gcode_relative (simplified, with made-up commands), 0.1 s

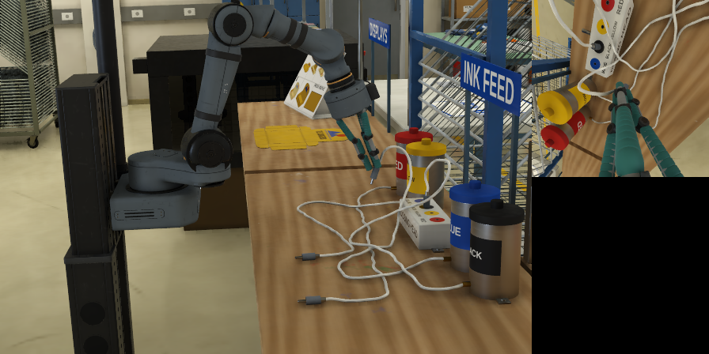R 581 -37 159, 36 -1 -93, -45 -88 -16, 12. Base. Camera 250 -1930 636, 4 97 -25, 100 -5 -3

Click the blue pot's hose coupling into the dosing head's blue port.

G91 G1 X13.6 Y-1.0 Z-2.5 A0.1 B-4.0 C0.0 S0.0
